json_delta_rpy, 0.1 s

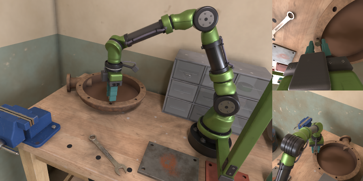R 439 59 129, 0 0 -100, 66 -75 0, 29. Camera 176 658 542, 22 -84 -50, -94 -33 13

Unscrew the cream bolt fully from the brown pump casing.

{"arm": {"rotation": {"roll": 0.0, "pitch": 0.0, "yaw": -12.6}}}
